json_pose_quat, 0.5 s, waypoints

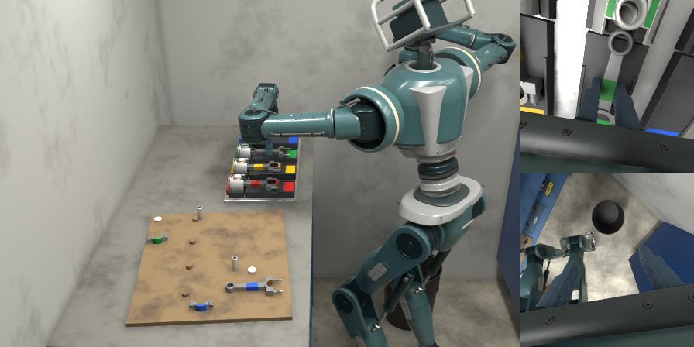R 293 -370 183, 0 -1 -100, 0 -100 1, 80. L 492 162 46, 0 0 -100, 64 -77 0, 19. Base. Camera -884 1530 1025, 63 -61 -48, -71 -71 -4
{"right": {"position": [0.293, -0.370, 0.183], "rotation": [0.003, 1.000, -0.001, 0.001], "gripper": 0.080}, "left": {"position": [0.492, 0.162, 0.046], "rotation": [0.000, 0.940, 0.340, 0.000], "gripper": 0.019}, "base": [0.000, 0.000, 0.000]}

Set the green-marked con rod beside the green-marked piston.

{"right": {"position": [0.292, -0.370, 0.183]}, "left": {"position": [0.513, 0.180, 0.047], "rotation": [0.001, 0.940, 0.340, 0.000], "gripper": 0.000}}
